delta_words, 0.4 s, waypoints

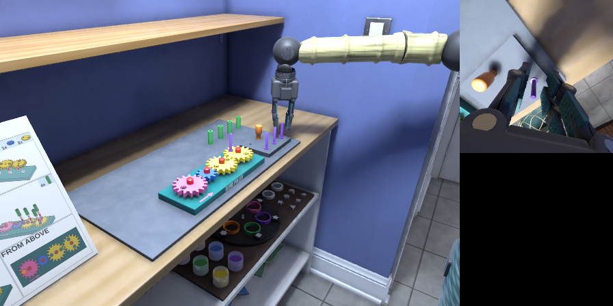R 175 416 1048, 0 100 0, 100 0 -2, 27. Base. Camera 491, 0 45 89, 100 0 0

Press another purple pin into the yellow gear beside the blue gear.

R right 0 tipaway 0 close 27 B500500500
